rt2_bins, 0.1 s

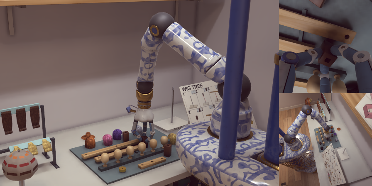R 483 73 55, 0 0 -100, -24 -97 0, 21, tips 0 -15 146, 18 9 147, -19 9 147. Base. Camera -736 963 747, 78 -55 -30, -58 -82 1

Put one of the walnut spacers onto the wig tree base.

0 128 128 136 128 128 128 244 128 128 128 128 128 128 128 128 128 128 128 128
